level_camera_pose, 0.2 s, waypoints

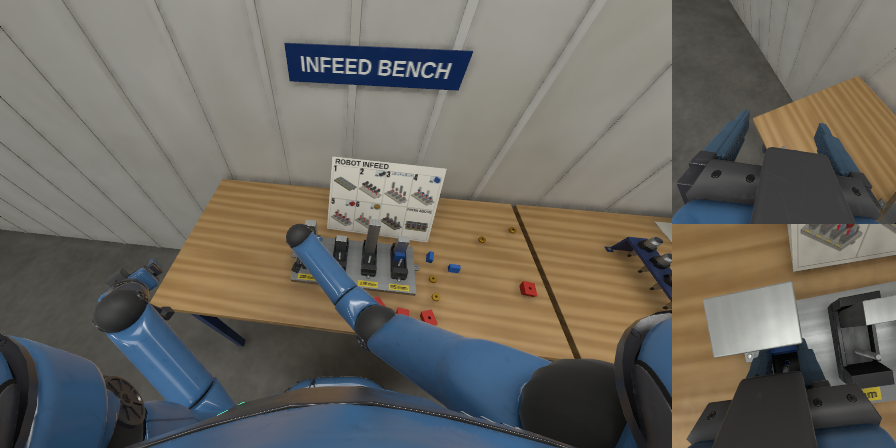R -92 779 489, 5 90 42, 99 0 -12, 38. L -517 586 274, -56 60 57, 68 -5 73, 94. Base. Camera 851, 0 80 61, 100 0 0
R477695372505590542599500488038 L371647319444560557568495573094 B500500500

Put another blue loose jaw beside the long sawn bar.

R477696372505590542599500488000 L371646319
